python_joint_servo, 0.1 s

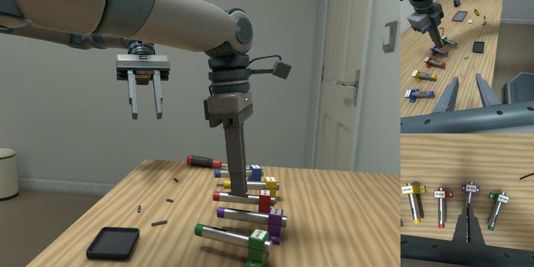R joints 84 0 -92 44 -98 79 -120, 793 9 880, 12 -1 -99, -25 -97 -2, 3. L joints 78 65 -85 112 108 -47 -37, 589 220 977, 21 -68 -70, -96 -30 0, 44. Torso joints 710. Camera 755 -579 1088, -5 98 -19, 100 6 2
right.servo_j([1.463, -0.008, -1.612, 0.768, -1.714, 1.381, -2.097])
right.gripper.move(0.003)
left.servo_j([1.364, 1.140, -1.478, 1.956, 1.887, -0.825, -0.638])
left.gripper.move(0.044)
torso.move(0.710)

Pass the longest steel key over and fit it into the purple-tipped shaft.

right.servo_j([1.452, -0.022, -1.627, 0.742, -1.730, 1.366, -2.111])
right.gripper.move(0.000)
